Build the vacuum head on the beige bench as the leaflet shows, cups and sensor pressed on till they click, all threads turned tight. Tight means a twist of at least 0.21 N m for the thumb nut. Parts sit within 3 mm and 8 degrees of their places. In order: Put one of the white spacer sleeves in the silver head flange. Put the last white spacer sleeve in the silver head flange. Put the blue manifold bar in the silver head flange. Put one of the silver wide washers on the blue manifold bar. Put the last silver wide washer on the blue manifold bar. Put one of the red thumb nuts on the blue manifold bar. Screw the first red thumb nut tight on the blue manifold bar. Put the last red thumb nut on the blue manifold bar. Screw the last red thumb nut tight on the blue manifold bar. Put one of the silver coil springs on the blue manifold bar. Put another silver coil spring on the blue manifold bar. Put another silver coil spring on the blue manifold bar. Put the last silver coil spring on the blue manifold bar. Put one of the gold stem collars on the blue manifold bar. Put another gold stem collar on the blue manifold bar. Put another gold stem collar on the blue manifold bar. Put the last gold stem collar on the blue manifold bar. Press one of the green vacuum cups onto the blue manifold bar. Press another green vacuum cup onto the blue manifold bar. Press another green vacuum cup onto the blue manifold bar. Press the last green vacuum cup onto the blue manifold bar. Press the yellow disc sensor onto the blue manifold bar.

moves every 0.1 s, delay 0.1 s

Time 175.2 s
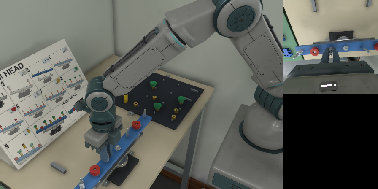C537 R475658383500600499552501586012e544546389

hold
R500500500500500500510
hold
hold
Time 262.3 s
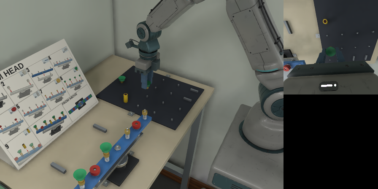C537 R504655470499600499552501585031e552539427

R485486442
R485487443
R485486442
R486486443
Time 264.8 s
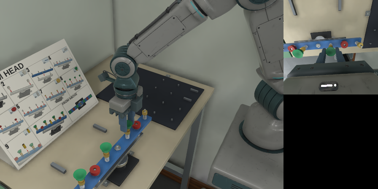C537 R489649406501600498552501585031e557536399

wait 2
R500504500
R500508500
R500511500
R500514500
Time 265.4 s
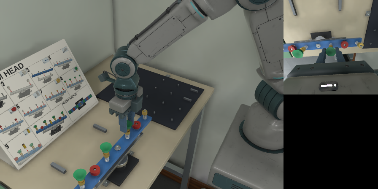C537 R489649406500600498552502585031e556536399

hold
hold
R500509500
R500505500
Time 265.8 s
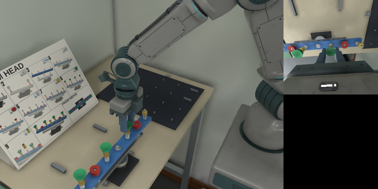C537 R489649406500600498552502585031e556536399

R500502500
R500499500
hold
hold
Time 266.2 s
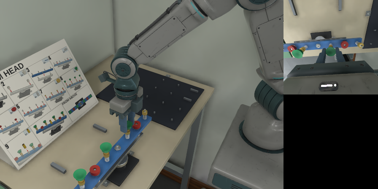C537 R489649406500600498552502585031e557536399

hold
R500496500
R500492500
R500489500
R500486501
hold
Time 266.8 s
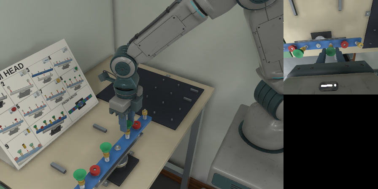C537 R489647406500600498552501585031e558535400

R500499500
hold
hold
hold
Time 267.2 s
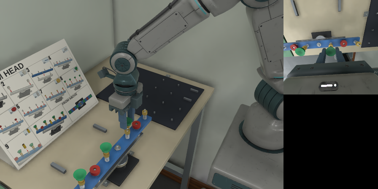C537 R489645406500600498552501585031e559535400

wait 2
R500501500
R500503500
R500504500
R500504501
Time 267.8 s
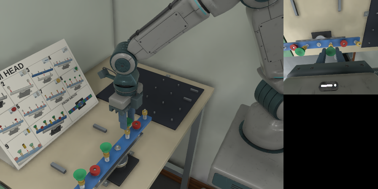C537 R489646406501600498552501585031e558535400

R500504501
R500504500
R500505500
R500505500
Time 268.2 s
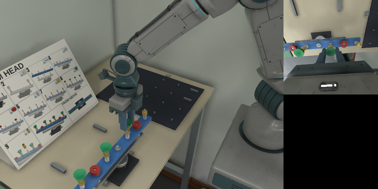C537 R489647406500600498552501585031e557535400

R500503500
hold
hold
hold
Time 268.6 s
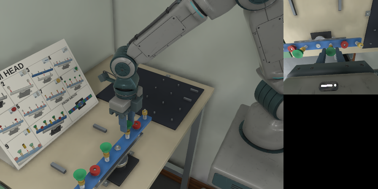C537 R489649406501600498552501585031e557536400

R500505500
R500509500
R500513500
R500516500
R500516500
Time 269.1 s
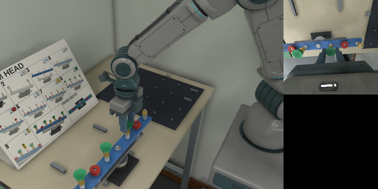C537 R489649406500600498552502585031e556536400

hold
R500511500
R500505500
R500502500
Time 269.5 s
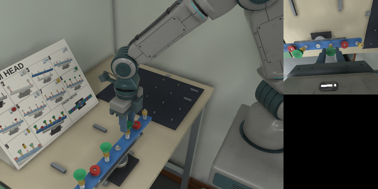C537 R489649406500600498552502585031e556536400

R500499500
hold
hold
hold
R500499500500500500511
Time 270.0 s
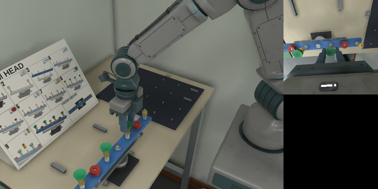C537 R489649406500600498552502585031e557536400

hold
hold
hold
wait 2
R500490503
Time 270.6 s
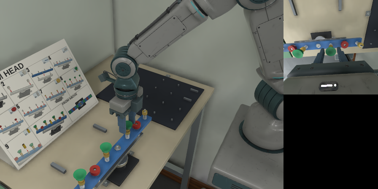C537 R489649406500600498552502585042e557535400

R499480507
R498473522
R497477537
R495488551
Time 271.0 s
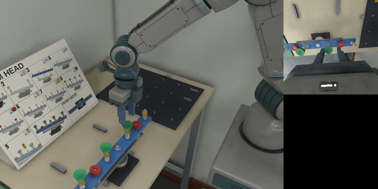C537 R489641411500600498552502585042e560534401

R494500557500500499504
R494511559
R494516559500500500500
R494518558e477514519
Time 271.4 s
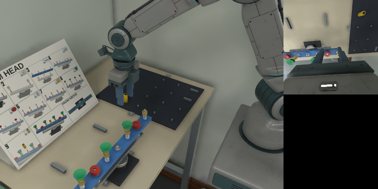C537 R486642433501600498552501585046e556535409

R495519558
R495519557
R494519558
R494519558
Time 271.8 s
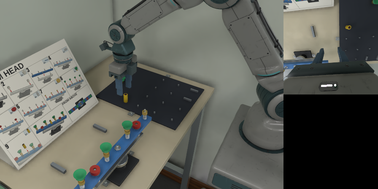C537 R483649457500600498552502585046e547542418

R494519557
R495519557
R495519557501500501500
R494519558
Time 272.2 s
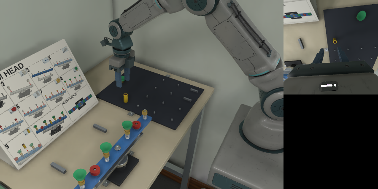C537 R481657480500600498552502585046e538551431

R494519557
R494519557
R495519556
R495518551
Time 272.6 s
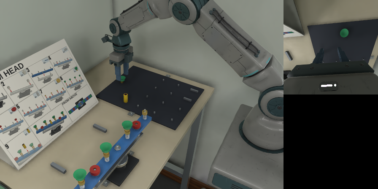C537 R478664503500600499552501585046e533563446

R496517542
R497515527
R498512514
R499507505
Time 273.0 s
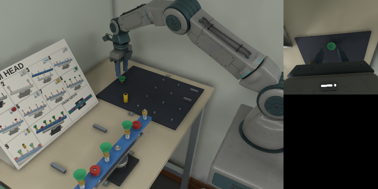C537 R477671518499600499552501585046e531577458

hold
hold
hold
R500504500
R500509500
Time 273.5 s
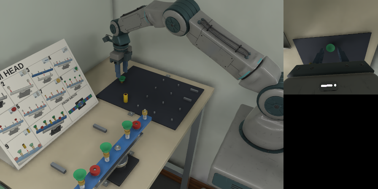C537 R477672518499600499552501585046e531579459

R501514500
R501515500
R500514500
R500510500
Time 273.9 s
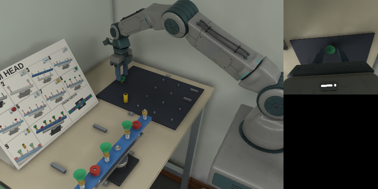C537 R477677518499600499552501585046e530581460

R500506500
R500503500
R500502499
hold
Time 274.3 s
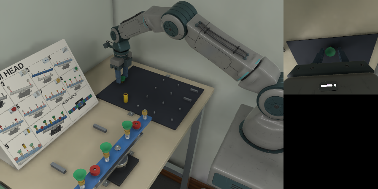C537 R477679518499600499552501585046e529582460

hold
R500499500500500500460
R500500500500500500460
R500500500500500500460
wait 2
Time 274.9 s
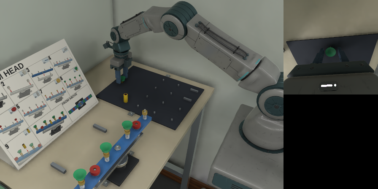C537 R477680518499600499552501585046e529582460

hold
R500500501500500500468
hold
hold
hold
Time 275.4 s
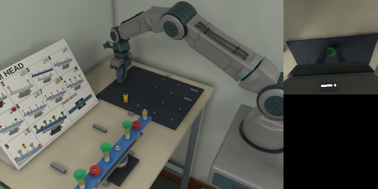C537 R477680518499600499552501585032e529583460

R503496491e498491490
R506491481
R509484467
R512479458
R514477451
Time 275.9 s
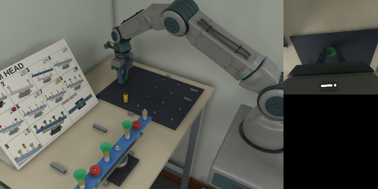C537 R479677512499600499552501585032e529576455

R515476449
R515476449
R515476450
R515477450
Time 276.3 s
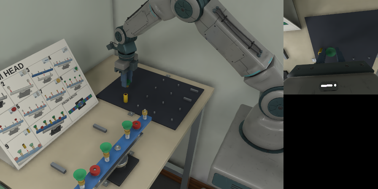C537 R484668492499600499552501585032e535558441

R515477449
R514477449
R514476449
R514476450
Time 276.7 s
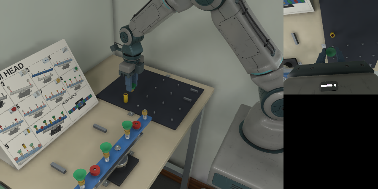C537 R491659472499600499552501585032e543546428

R515477450
R515477450499500499500
R514477450
R513478451
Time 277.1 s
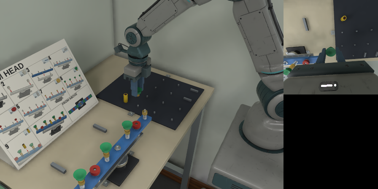C537 R497649451499600499552501585032e555536417

R513482454
R511490463
R508499473
R504507485
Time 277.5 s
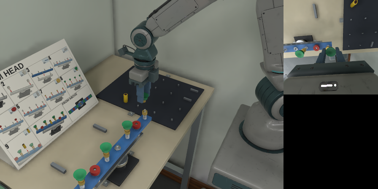C537 R502642433500600499552501585032e567530410

R501510494
R500508500
hold
hold
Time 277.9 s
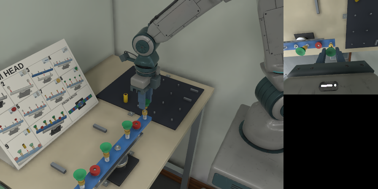C537 R503645430500600498552501585032e566530409

hold
R500501500
R500502500
R500504500
R500504500
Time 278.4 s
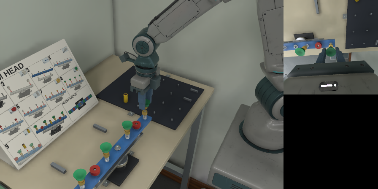C537 R503646430500600498552502585032e566530409

R500504500
R500504500
R500504500
R500505500
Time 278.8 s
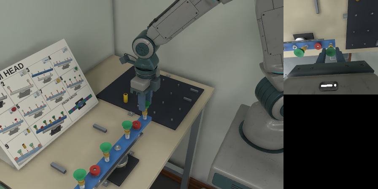C537 R503647430500600498552502585032e565531409

R500503500
hold
hold
R500504500
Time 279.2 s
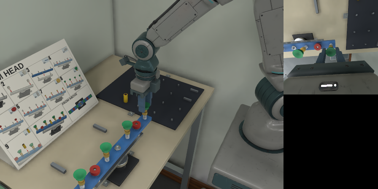C537 R503649430500600498552501585032e564531409

R500508500
R500510500
R500513500
hold
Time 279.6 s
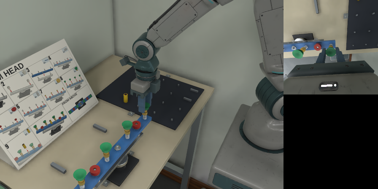C537 R503649430499600498552502585032e564531410

hold
R500508500
R500504500
R500501500
R500499500
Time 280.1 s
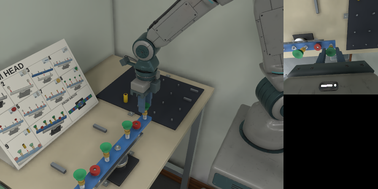C537 R503649430499600498552502585032e564531410

R500498500
hold
hold
R500500500500500500500
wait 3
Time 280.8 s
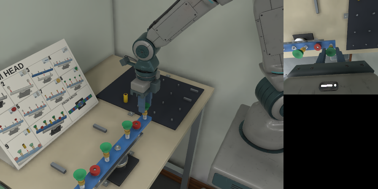C537 R503649430499600498552502585032e564531410

R500500500500500500510
hold
hold
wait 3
R500490502500500499500
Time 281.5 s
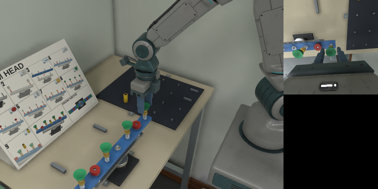C537 R503649430499600498552502585042e564531410

R499480505
R494478516
R490485529501500500500
R485500541
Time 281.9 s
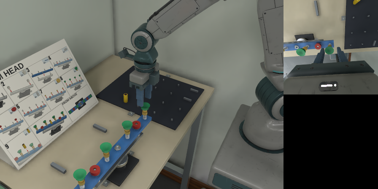C537 R501642433500600498552502585042e566530410

R483514547500500500488
R482525548
R482530548
R483532546
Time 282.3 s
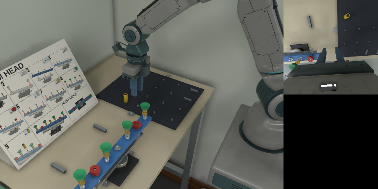C537 R494648452500600498552502585030e556535416

R484532545501500501500
R484532545
R484532544
R486530539
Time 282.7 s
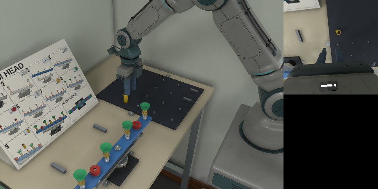C537 R488661470500600499552501585030e543546427

R488526531
R493519520
R496513510
R499507503
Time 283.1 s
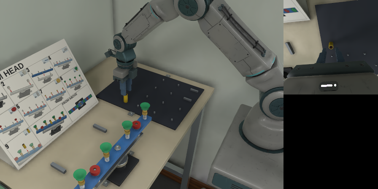C537 R483671481500600499552501585030e535556436

hold
hold
hold
R500507500
R500514500
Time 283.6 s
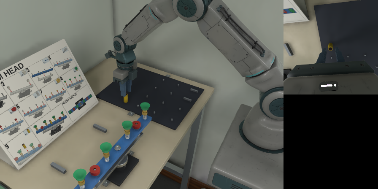C537 R483672481499600499552501585030e534558437

R500518500
R500516500
R500510500
R500505500
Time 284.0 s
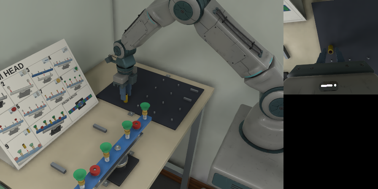C537 R483678481499600499552501585030e532561439

hold
hold
R500500500500500500470
hold
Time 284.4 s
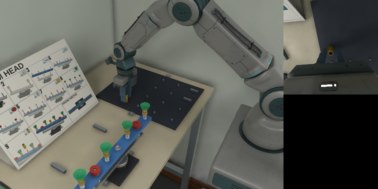C537 R483679481499600499552501585030e531561439

hold
hold
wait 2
R500489498e502494493
R500478494
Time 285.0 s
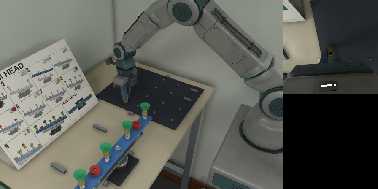C537 R483679481499600499552501585016e531561439

R500465482
R500459470
R499459459
R499465452
